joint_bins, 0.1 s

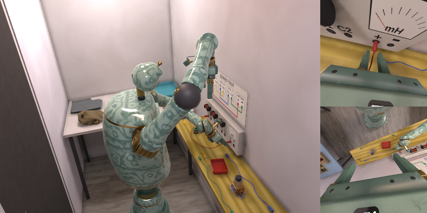R joints 150 23 -99 84 -92 140 -168, 333 -101 587, 0 0 -100, 0 100 0, 110. L joints 52 38 -77 108 43 -95 -70, 514 178 78, 66 11 -74, 16 -99 -1, 23. Torso joints 433. Base. Camera 80 -1139 1072, 3 89 -46, 99 -8 -8

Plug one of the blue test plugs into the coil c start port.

128 128 128 128 128 128 128 255 128 128 128 129 128 127 128 83 128 128 128 128
